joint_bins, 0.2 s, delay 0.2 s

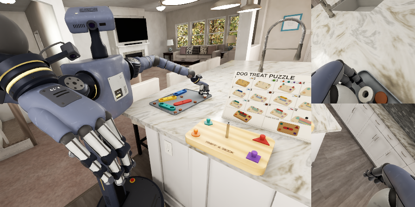R joints 45 124 -29 123 112 -58 14, 366 -440 1233, 0 0 -100, 100 0 0, 96, tips 15 -12 123, 21 106 124, 4 106 125, -13 107 122, -28 104 102. L joints 65 88 -89 80 74 -30 49, 488 644 934, 13 -16 -98, -77 -64 0, 15, tips 15 -26 124, 15 -69 126, 6 -44 67, -10 -41 59, -21 -40 54. Torso joints 759. Base. Camera 540 -584 1409, -35 85 -40, 94 34 -9

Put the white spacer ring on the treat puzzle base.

128 128 128 128 128 128 128 255 128 128 128 128 128 128 128 128 128 128 128 128 128 128 128 132 135 135 149 116 114 141 1 127 130 129 127 125 129 128 128 128 128 128 128 128 128 128 128 128 128 128
